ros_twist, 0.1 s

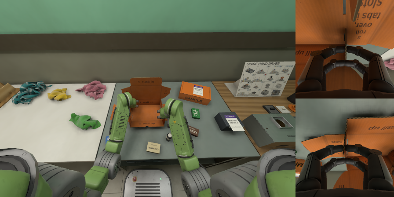R 478 -119 78, 39 1 -92, -2 100 0, 0, tips 18 -8 130, 18 7 130, -18 6 130, -18 -6 130. L 588 123 59, 53 0 -85, 1 100 0, 0, tips 19 9 132, 18 -5 132, -18 -5 127, -18 6 127. Base. Head 0 50. Camera 107 0 697, 65 0 -76, 0 -100 0

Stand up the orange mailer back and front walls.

right_twist: {linear: {x: 0.070, y: 0.011, z: -0.020}, angular: {x: 0.00, y: 0.00, z: 0.00}}
right_gripper: {position: 0.000}
right_thumb: {thumb_x: 0.000, thumb_y: 0.000, thumb_z: 0.000}
right_index: {index_x: 0.000, index_y: 0.000, index_z: 0.000}
right_middle: {middle_x: 0.000, middle_y: 0.000, middle_z: 0.000}
right_ring: {ring_x: 0.000, ring_y: 0.000, ring_z: 0.000}
left_twist: {linear: {x: 0.000, y: 0.000, z: 0.000}, angular: {x: 0.00, y: 0.00, z: 0.00}}
left_gripper: {position: 0.001}
left_thumb: {thumb_x: 0.000, thumb_y: 0.000, thumb_z: 0.000}
left_index: {index_x: 0.000, index_y: 0.000, index_z: 0.000}
left_middle: {middle_x: 0.000, middle_y: 0.000, middle_z: 0.000}
left_ring: {ring_x: 0.000, ring_y: 0.000, ring_z: 0.000}
cmd_vel: {linear: {x: 0.000, y: 0.000}, angular: {z: 0.00}}
head: {pan: 0.00, tilt: 0.00}
